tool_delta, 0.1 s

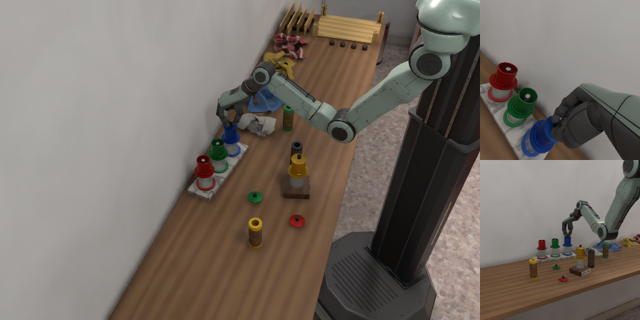R -68 1153 1381, -2 100 1, -99 -3 17, 8, tips 19 42 148, 31 67 150, 8 70 150, -13 51 67. Base. Camera 2180, -2 70 71, 100 3 0

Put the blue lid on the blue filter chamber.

R500500495500500500504t500497500i500504500m500503500r500499501
